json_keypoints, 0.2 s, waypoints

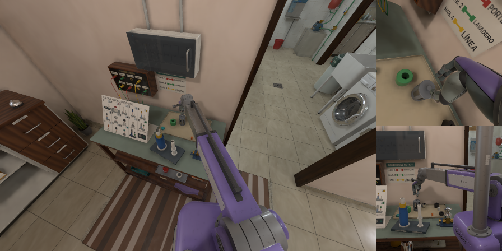R 802 281 148, 0 1 -100, 95 31 0, 31, tips 15 24 122, 24 71 123, 6 71 123, -9 31 79, -18 32 71. Base. Head 4 49. Camera 35 177 863, 65 4 -76, 7 -100 0
{"arm": {"points": [801.7, 279.8, 268.0, 777.1, 273.0, 148.0, 826.1, 288.8, 148.1], "thumb": [15.5, 24.1, 121.7], "index": [23.8, 70.5, 123.2], "middle": [6.1, 70.7, 123.2], "ring": [-8.6, 31.4, 78.5], "little": [-18.1, 31.8, 70.7]}, "base": [0.0, 0.0, 0.000], "head": [0.068, 0.856]}

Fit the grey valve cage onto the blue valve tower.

{"arm": {"points": [801.4, 279.6, 264.1, 777.3, 272.6, 144.0, 826.3, 288.3, 144.2], "thumb": [15.5, 23.5, 121.9], "index": [23.9, 70.7, 123.2], "middle": [6.1, 71.4, 123.1], "ring": [-8.4, 31.4, 78.3], "little": [-17.5, 32.1, 71.2]}}
